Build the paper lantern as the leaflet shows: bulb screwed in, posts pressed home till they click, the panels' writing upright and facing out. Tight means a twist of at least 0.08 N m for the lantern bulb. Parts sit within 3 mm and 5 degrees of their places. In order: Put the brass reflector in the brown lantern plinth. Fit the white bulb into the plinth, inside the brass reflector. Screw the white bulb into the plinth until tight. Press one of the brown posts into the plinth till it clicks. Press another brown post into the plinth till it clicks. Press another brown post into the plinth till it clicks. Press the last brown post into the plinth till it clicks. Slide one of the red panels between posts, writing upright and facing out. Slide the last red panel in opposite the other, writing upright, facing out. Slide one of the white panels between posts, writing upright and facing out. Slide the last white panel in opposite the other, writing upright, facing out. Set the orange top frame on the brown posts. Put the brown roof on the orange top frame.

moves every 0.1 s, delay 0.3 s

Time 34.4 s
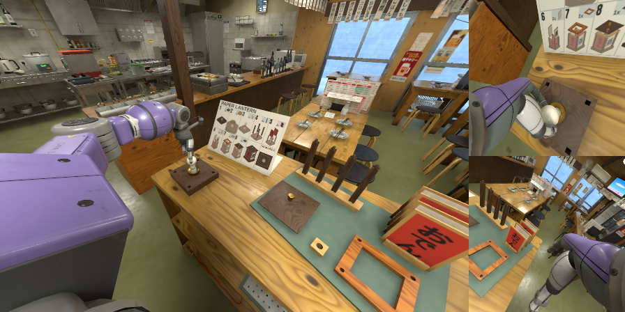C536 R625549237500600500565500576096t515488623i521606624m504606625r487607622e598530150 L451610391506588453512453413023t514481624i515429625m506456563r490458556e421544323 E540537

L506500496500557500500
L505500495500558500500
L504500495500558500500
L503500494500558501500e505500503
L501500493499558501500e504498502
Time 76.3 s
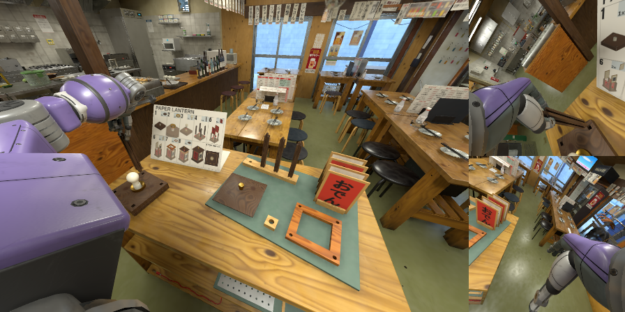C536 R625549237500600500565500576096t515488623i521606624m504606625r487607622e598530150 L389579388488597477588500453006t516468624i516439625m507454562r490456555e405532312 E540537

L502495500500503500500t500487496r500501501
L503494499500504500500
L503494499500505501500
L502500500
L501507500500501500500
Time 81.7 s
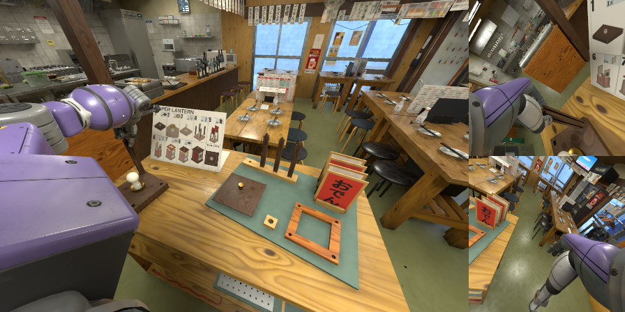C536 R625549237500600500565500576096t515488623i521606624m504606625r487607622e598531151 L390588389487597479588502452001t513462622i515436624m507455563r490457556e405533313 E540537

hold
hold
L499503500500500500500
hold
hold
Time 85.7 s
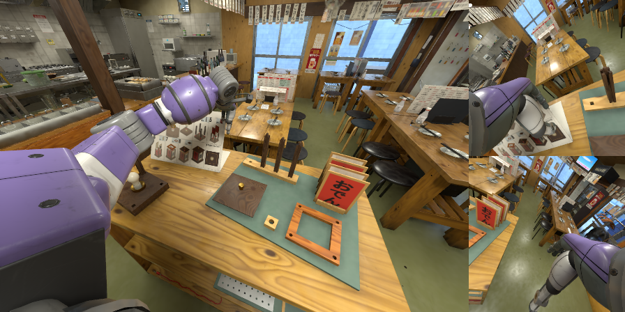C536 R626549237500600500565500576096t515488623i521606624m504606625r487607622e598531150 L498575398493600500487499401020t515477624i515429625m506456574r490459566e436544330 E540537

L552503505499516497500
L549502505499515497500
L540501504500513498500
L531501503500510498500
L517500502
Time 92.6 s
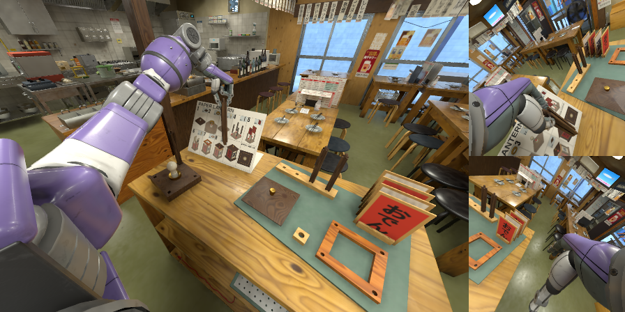C536 R625549237500600500565500576096t515488623i521606624m504606625r487607622e596531147 L490550401500600500406500467006t516468624i516441625m506455562r490457556e448531334 E540537

B500499575
B500498567
B500498560
B500499551
B500500538
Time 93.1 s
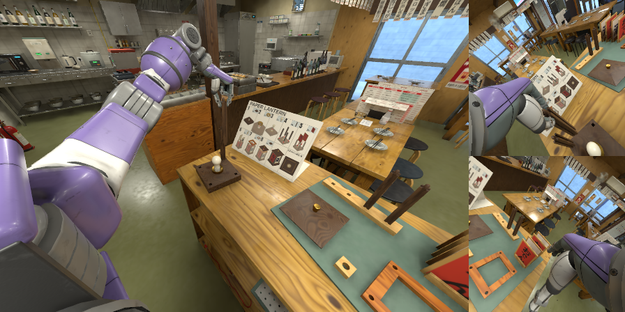C536 R625549237500600500565500576096t515488623i521606624m504606625r487607622e598531150 L490550401500600500406500467006t516468624i516441625m506455562r490457556e445531333 E540537

B500500525
B500500512
hold
hold
hold
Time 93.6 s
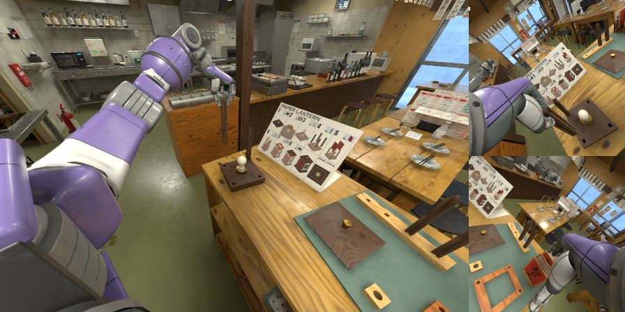C536 R625549237500600500565500576096t515488623i521606624m504606625r487607622e598531150 L490550401500600500406500467006t516468624i516441625m506455562r490457556e445531333 E540537

hold
L499511500
L498524501
L498538502500499500500
L498544502
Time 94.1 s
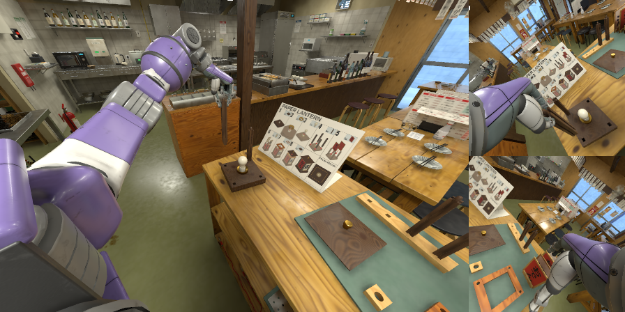C536 R625549237500600500565500576096t515488623i521606624m504606625r487607622e598530150 L490551401500600500406500467006t516468624i516441625m506455562r490457556e444532333 E540537

L498545501500499500500
L498540501500499499500
L499529500
L500520500
L500512500
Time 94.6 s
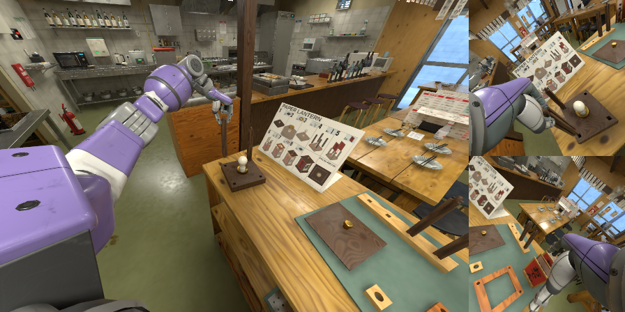C536 R625549237500600500565500576096t515488623i521606624m504606625r487607622e598530150 L489570402500600500406500466006t516468624i516441625m506455562r490457556e440541332 E540537

L500508500
L500506500
L500505500
hold
hold
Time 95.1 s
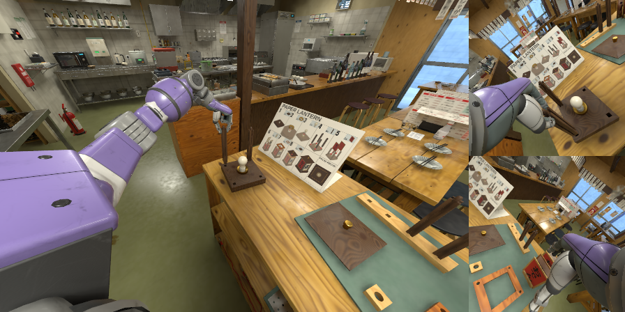C536 R625549237500600500565500576096t515488623i521606624m504606625r487607622e598530150 L489579402501600500406501465006t516468624i516441625m506455562r490457556e438546330 E540537

hold
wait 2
L500501500
L500502500
L500503501
L500503501
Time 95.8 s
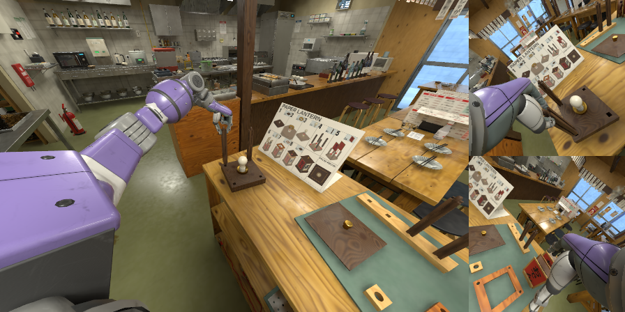C536 R625549237500600500565500576096t515488623i521606624m504606625r487607622e598530150 L489580402501600500406501465006t516468624i516441625m506455562r490457556e438546330 E540537

L500504500
L500505500
L500506500
L500506500
L500506500
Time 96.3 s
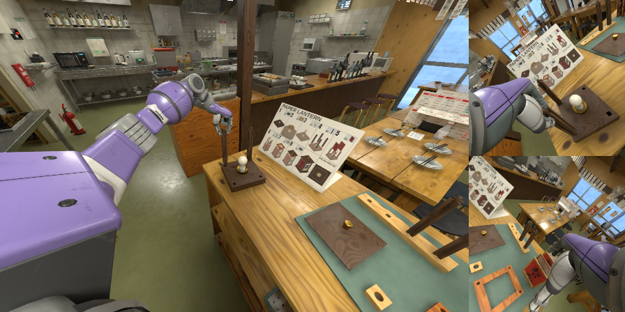C536 R625549237500600500565500576096t515488623i521606624m504606625r487607622e598530150 L489582402501600500406501465006t516468624i516441625m506455562r490457556e438547330 E540537

L500505500
L501505500500499501500
L501505499
L501505499
hold
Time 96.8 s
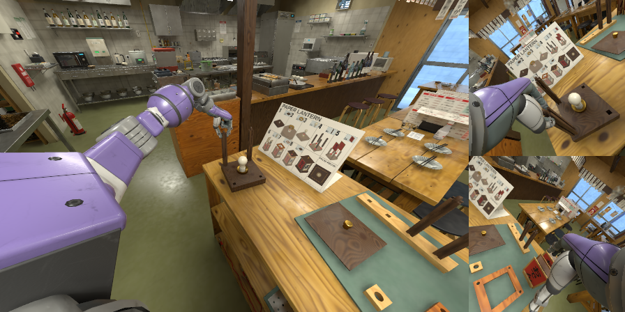C536 R625549237500600500565500576096t515488623i521606624m504606625r487607622e598530150 L489585402501600500406501465006t516468624i516441625m506455562r490457556e438548330 E540537

Lt505471488
hold
hold
L500503500
L500505500
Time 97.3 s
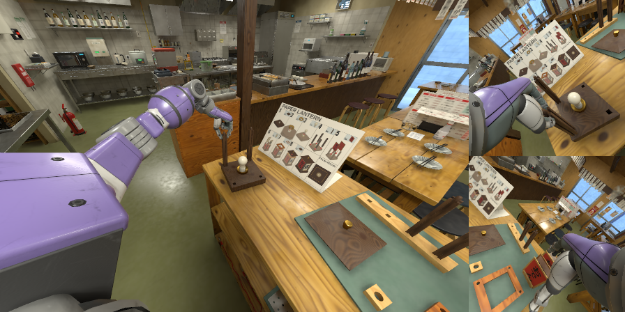C536 R625549237500600500565500576096t515488623i521606624m504606625r487607622e598531150 L489586402500600500407500464006t516468624i516441625m506455562r490457556e437549330 E540537

L499507500
L499509500
L499511500
L500513500
L499514500
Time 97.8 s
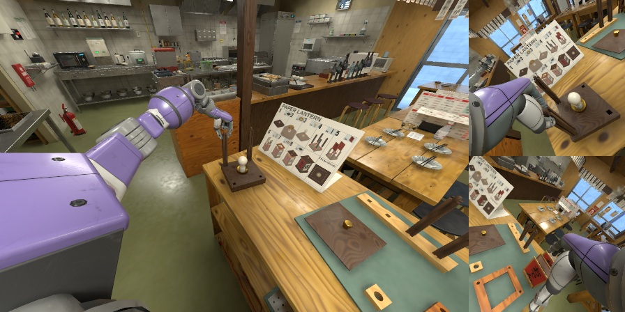C536 R625549237500600500565500576096t515488623i521606624m504606625r487607622e598531150 L489586402500600501407501464005t517468624i516441625m506455562r490457556e437549330 E540537

L499516500499501501500t502470487
L499516500
hold
hold
L500507500t501485495i502515494
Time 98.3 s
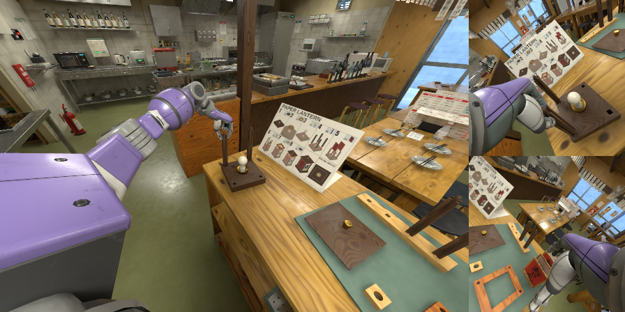C536 R625549237500600500565500576096t515488623i521606624m504606625r487607622e598531151 L490588402501600501406501465005t516468624i516441625m506455562r490457556e437550330 E540537

L500502500t501500500i500501500
L500501501t500501500i500499500
Lt500501500i500498500
Lt500500499i500498500
Lt500501500i500497500
L500500500t500506500i500492500m500501504r500501504
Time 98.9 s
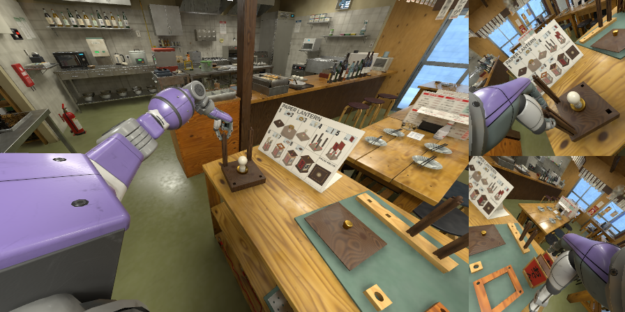C536 R625549237500600500565500576096t515488623i521606624m504606625r487607622e598530150 L489587402500600500406500465009t516471624i516439625m507455562r490457556e438549330 E540537

Lt499507500r500502506
Lt499504500m500502507r500503507
L500496500i499498500m500501507r500501505e498495500
L500486500m500500506r500500504
L500477500m500500502
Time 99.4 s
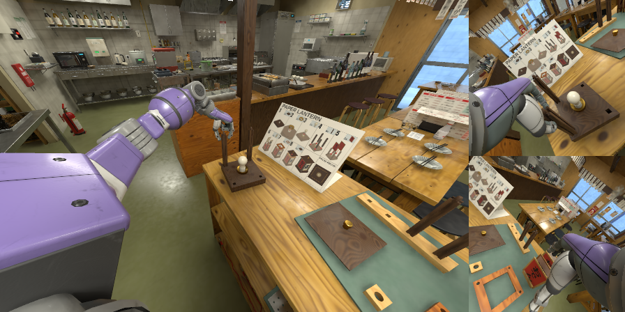C536 R625549237500600500565500576096t515488623i521606624m504606625r487607622e598530150 L489588402500600500406500465019t516477624i516431625m507456566r490459561e438549330 E540537

L501474500501499500500m500500502
L506476500502497501500
L517481500502494501500
L527487500503493502500
L532493500504493502500
